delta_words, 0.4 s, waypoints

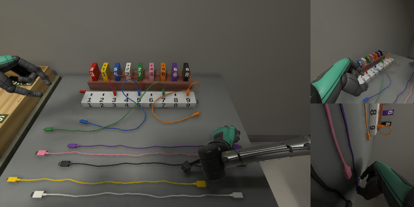R 276 500 228, 78 63 -1, 0 1 100, 11, tips 15 28 124, 15 65 125, 6 43 74, -10 40 66, -21 39 60. L -309 280 296, 58 81 3, -31 26 -91, 12, tips 15 -28 124, 15 -66 125, 6 -44 75, -10 -40 66, -21 -39 60. Base. Head 0 44. Camera 519, 0 76 65, 100 0 0

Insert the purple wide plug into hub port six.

R down 10 near 1 open 1t500500500i500500500m500500500r500500500l500500500 L right 0 open 1t500500500i500500500m500500499r500500499l500500500 B500500500
